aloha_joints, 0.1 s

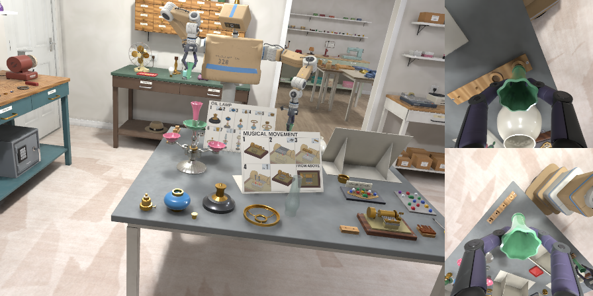R joints 149 38 -121 125 -73 41 40, 303 -276 433, 0 -1 -100, -64 77 0, 23, tips 0 -19 145, 0 21 146. L joints 85 56 -117 93 -58 -4 99, 350 420 108, 0 0 -100, -89 47 0, 22, tips 0 19 145, 0 -20 146. Torso joints 587. Base. Camera 2530 -67 766, -93 2 -36, -1 99 10
[1.488, 0.982, -2.050, 1.625, -1.018, -0.077, 1.720, 0.17, 0.000, 0.019, 0.145, 0.000, -0.020, 0.146, 2.595, 0.670, -2.116, 2.174, -1.269, 0.709, 0.704, 0.18, 0.000, -0.019, 0.145, 0.000, 0.021, 0.146, 0.587, 0.000, 0.000, 0.000]

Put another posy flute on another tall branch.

[1.499, 0.986, -2.045, 1.634, -1.035, -0.073, 1.725, 0.06, 0.000, 0.004, 0.139, 0.000, 0.004, 0.137, 2.595, 0.670, -2.116, 2.173, -1.269, 0.710, 0.703, 0.06, 0.000, -0.006, 0.140, 0.000, -0.003, 0.137, 0.587, 0.000, 0.000, 0.000]
